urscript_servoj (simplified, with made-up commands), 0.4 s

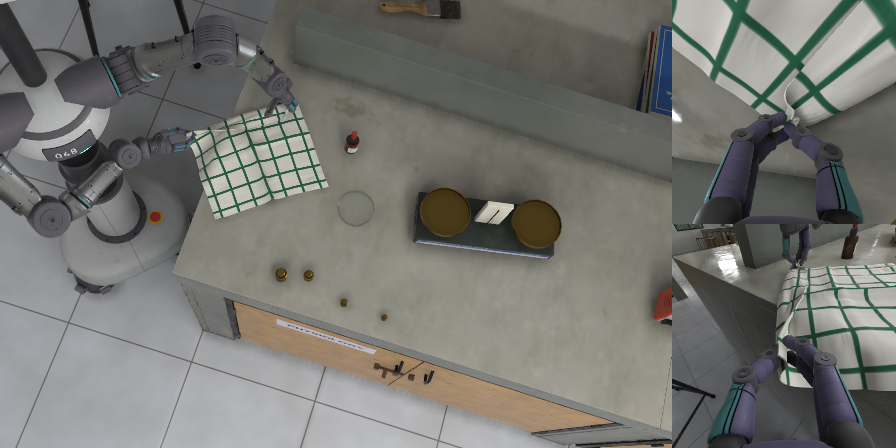R joints 48 -11 79 99 8 33 -45, 124 259 874, 0 94 -34, 100 0 0, 0, tips 0 -4 98, 8 4 98, -8 4 98. L joints 151 40 -57 109 43 -7 -80, 163 516 876, 11 29 -95, -88 -41 -23, 0, tips 0 5 96, 8 -3 97, -8 1 96. Torso joints 309. Camera 897 75 2622, -22 22 -95, 47 88 9
right: servoj([0.8423, -0.1871, 1.3707, 1.7242, 0.1384, 0.5677, -0.7923])
right: rq_move(255)
right: set_thumb([0.000, -0.004, 0.098])
right: set_index([0.008, 0.004, 0.098])
right: set_middle([-0.008, 0.004, 0.098])
left: servoj([2.6353, 0.7052, -0.9979, 1.8977, 0.7458, -0.1155, -1.3914])
left: rq_move(255)
left: set_thumb([0.000, 0.005, 0.096])
left: set_index([0.008, -0.003, 0.097])
left: set_middle([-0.008, 0.001, 0.096])
set_torso([0.309])

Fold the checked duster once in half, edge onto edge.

right: servoj([0.8639, -0.2181, 1.3253, 1.7142, 0.1704, 0.5227, -0.8013])
right: rq_move(253)
right: set_thumb([0.000, 0.009, 0.092])
right: set_index([0.008, -0.005, 0.094])
right: set_middle([-0.008, -0.005, 0.094])
left: servoj([2.8100, 0.7841, -1.1398, 1.9363, 0.6787, -0.0628, -1.4740])
left: set_thumb([0.000, -0.001, 0.093])
left: set_index([0.008, 0.003, 0.094])
left: set_middle([-0.008, 0.004, 0.095])
